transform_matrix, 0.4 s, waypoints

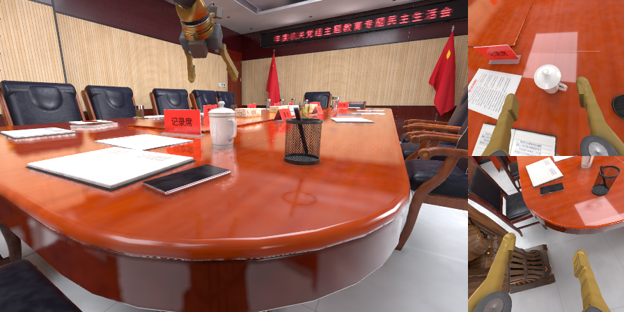R 359 -91 218, 5 73 -68, 85 -39 -35, 100. L 666 441 205, 68 26 -69, 36 -93 0, 100. Camera 164 51 141, 82 53 -23, 54 -84 -1
right matrix: 0.517 0.854 0.053 0.359 0.563 -0.386 0.731 -0.091 0.645 -0.348 -0.681 0.218; gripper: 0.100
left matrix: 0.641 0.355 0.680 0.666 0.244 -0.935 0.258 0.441 0.727 0.000 -0.686 0.205; gripper: 0.100

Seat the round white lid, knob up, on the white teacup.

right matrix: 0.516 0.855 0.055 0.359 0.562 -0.387 0.731 -0.091 0.646 -0.346 -0.680 0.219
left matrix: 0.652 0.355 0.669 0.665 0.246 -0.935 0.257 0.440 0.717 -0.003 -0.697 0.206
